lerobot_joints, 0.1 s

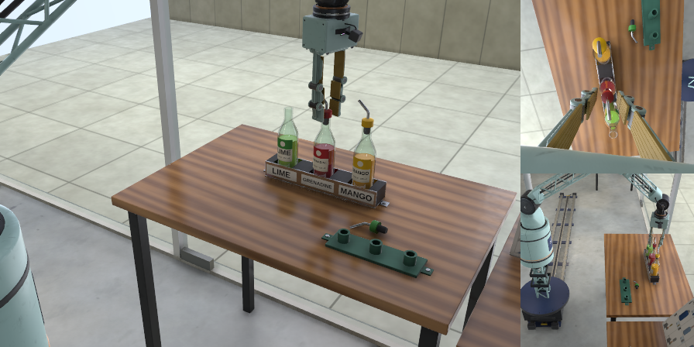R joints 12 51 77 0 52 -86, 944 -190 230, 0 0 -100, -96 26 0, 50. Torso joints 220. Base. Camera -280 -825 747, 73 51 -46, 57 -82 -1
{"j1.pos": 11.7, "j2.pos": 51.1, "j3.pos": 76.7, "j4.pos": -0.2, "j5.pos": 52.2, "j6.pos": -86.3, "grip.pos": 29, "t1.pos": 219.9, "forward.pos": 0.0, "left.pos": 0.0, "turn_left.pos": 0.0}

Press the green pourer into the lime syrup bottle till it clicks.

{"j1.pos": 11.7, "j2.pos": 50.9, "j3.pos": 77.0, "j4.pos": -0.2, "j5.pos": 52.0, "j6.pos": -86.3, "grip.pos": 29, "t1.pos": 219.8, "forward.pos": 0.0, "left.pos": 0.1, "turn_left.pos": 0.0}
